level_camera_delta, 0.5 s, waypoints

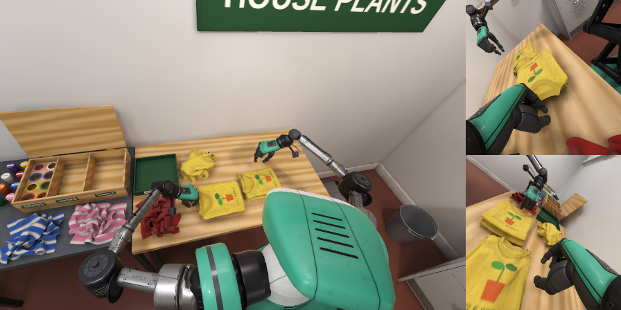R 228 851 685, -18 98 -1, -98 -18 -12, 17, tips 15 25 125, 15 69 125, 6 44 75, -10 40 66, -21 39 60. L -102 936 460, -1 100 1, -94 0 -35, 0, tips 15 -37 125, 16 -57 125, 6 -44 74, -10 -40 66, -21 -39 60. Base. Camera 971, 8 76 64, 99 -10 0

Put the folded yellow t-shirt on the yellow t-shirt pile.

R522501505499498503504t500497500i500502500m500500500r500500500l501500500 L493461498500500500502t500503500i499496500m500500500r500500500l500500500 B500500500
